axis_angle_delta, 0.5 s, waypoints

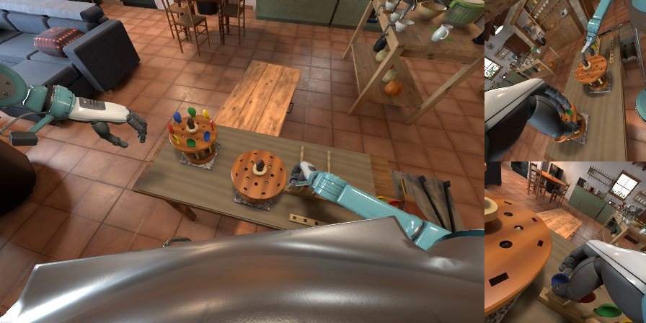R 364 -261 150, 10 23 -97, 93 -37 0, 26, tips 15 25 124, 22 66 125, 4 66 126. L 408 249 425, 0 0 -100, -39 92 0, 28, tips 15 -25 125, 22 -68 126, 4 -68 125. Base. Camera 87 -9 782, 52 -7 -85, -13 -99 0

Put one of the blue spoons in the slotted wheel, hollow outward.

right position: 0.0 0.0 0.0; gripper: 0.9; thumb: 0.0 0.7 0.0; index: 0.0 -1.1 0.0; middle: 0.0 -1.1 0.0
left position: 0.0 0.0 0.0; rotation: 0.69 0.72 -0.02 0.1; gripper: 2.8; thumb: 0.0 0.1 0.0; index: 0.0 0.1 0.0; middle: 0.0 0.0 0.0
base: 0.0 -0.1 0.0
